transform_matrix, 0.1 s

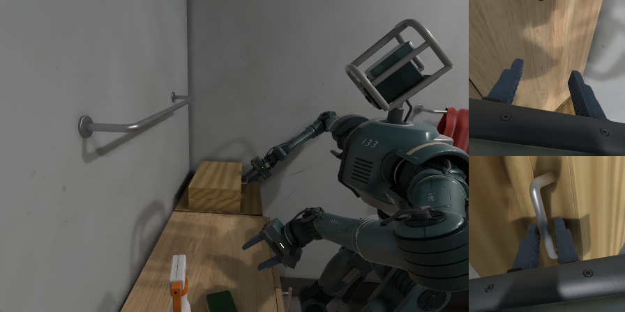R 418 -462 75, 74 -3 -68, 67 -4 74, 20. L 432 152 101, 66 -30 -69, 63 -29 72, 58. Base. Camera 513 781 585, -2 -95 -30, -100 1 3
right matrix: 0.054 0.675 0.736 0.418 0.999 -0.042 -0.034 -0.462 0.008 0.737 -0.676 0.075; gripper: 0.020
left matrix: 0.414 0.627 0.659 0.432 0.910 -0.289 -0.297 0.152 0.005 0.723 -0.691 0.101; gripper: 0.058
base: 0.000 0.000 0.000

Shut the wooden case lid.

right matrix: 0.053 0.675 0.736 0.413 0.999 -0.042 -0.034 -0.461 0.008 0.737 -0.676 0.079
